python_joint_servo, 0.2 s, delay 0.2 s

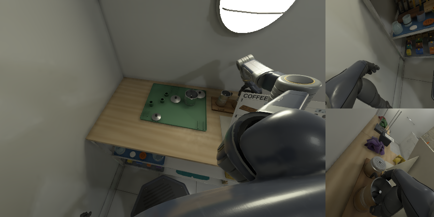R joints 69 84 -107 36 65 -88 112, 343 -726 916, 0 0 -100, -77 -64 0, 62, tips 14 7 124, 24 84 125, 6 84 125, -10 43 56, -22 42 51. L joints -35 -54 21 75 12 9 20, 140 363 601, 0 0 -100, -100 -10 0, 96, tips 15 12 123, 21 -106 124, 4 -106 125, -13 -107 122, -28 -104 102. Torso joints 606. Base. Camera 98 -31 1459, 55 -25 -80, -41 -91 0
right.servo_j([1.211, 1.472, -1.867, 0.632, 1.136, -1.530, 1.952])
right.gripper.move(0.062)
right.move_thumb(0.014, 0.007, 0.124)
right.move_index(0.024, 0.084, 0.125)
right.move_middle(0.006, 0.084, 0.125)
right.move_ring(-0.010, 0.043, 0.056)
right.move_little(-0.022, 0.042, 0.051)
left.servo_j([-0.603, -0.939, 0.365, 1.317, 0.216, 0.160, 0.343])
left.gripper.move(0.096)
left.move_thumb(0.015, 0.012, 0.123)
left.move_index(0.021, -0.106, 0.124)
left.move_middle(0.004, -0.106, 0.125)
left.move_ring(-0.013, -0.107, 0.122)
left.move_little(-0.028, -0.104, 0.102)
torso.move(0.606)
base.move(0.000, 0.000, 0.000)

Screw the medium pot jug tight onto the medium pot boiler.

right.servo_j([1.246, 1.496, -1.883, 0.703, 1.144, -1.512, 1.930])
right.gripper.move(0.047)
right.move_thumb(0.018, 0.053, 0.113)
right.move_index(0.021, 0.059, 0.121)
right.move_middle(0.006, 0.060, 0.118)
right.move_ring(-0.010, 0.044, 0.055)
right.move_little(-0.021, 0.042, 0.051)
left.servo_j([-0.606, -0.937, 0.365, 1.313, 0.217, 0.163, 0.344])
